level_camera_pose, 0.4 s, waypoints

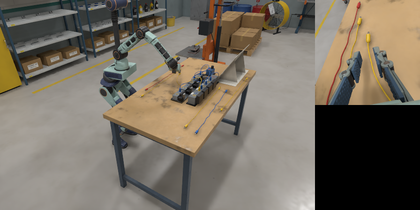R 166 864 1968, 21 60 77, 96 2 -28, 29. Base. Camera 944, -1 53 85, 100 2 0
R542716742521560577596502472029 B500500500

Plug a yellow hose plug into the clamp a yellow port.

R541723749534550579591502459029
